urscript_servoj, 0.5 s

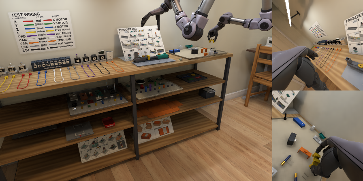R joints -10 24 112 15 -64 14, 437 -380 971, 0 0 -100, 100 -7 0, 21, tips 15 21 124, 23 70 125, 5 45 63, -12 43 56, -28 40 51. L joints 10 16 130 155 106 -143, 472 334 1140, 12 23 -97, -62 -74 -25, 96, tips 15 12 123, 26 -105 124, 5 -106 125, -16 -106 122, -40 -102 103. Torso joints 701. Base. Camera -547 1204 1236, 75 -53 -39, -59 -80 -5
servoj([-0.1727, 0.4169, 1.9559, 0.2693, -1.1180, 0.2456]) # right
rq_move(198) # right
set_thumb([0.015, 0.021, 0.124]) # right
set_index([0.023, 0.070, 0.125]) # right
set_middle([0.005, 0.045, 0.063]) # right
set_ring([-0.012, 0.043, 0.056]) # right
set_little([-0.028, 0.040, 0.051]) # right
servoj([0.1782, 0.2867, 2.2718, 2.7055, 1.8510, -2.5040]) # left
rq_move(0) # left
set_thumb([0.015, 0.012, 0.123]) # left
set_index([0.026, -0.105, 0.124]) # left
set_middle([0.005, -0.106, 0.125]) # left
set_ring([-0.016, -0.106, 0.122]) # left
set_little([-0.040, -0.102, 0.103]) # left
set_torso([0.701])
set_base([0.000, 0.000, 0.0000])

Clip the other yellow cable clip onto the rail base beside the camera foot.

servoj([-0.1717, 0.4156, 1.9554, 0.2693, -1.1185, 0.2439]) # right
rq_move(239) # right
set_thumb([0.020, 0.048, 0.116]) # right
set_index([0.021, 0.043, 0.116]) # right
set_little([-0.027, 0.040, 0.051]) # right
servoj([0.1792, 0.2885, 2.2713, 2.7069, 1.8514, -2.5034]) # left
set_base([0.013, 0.043, 0.0000])
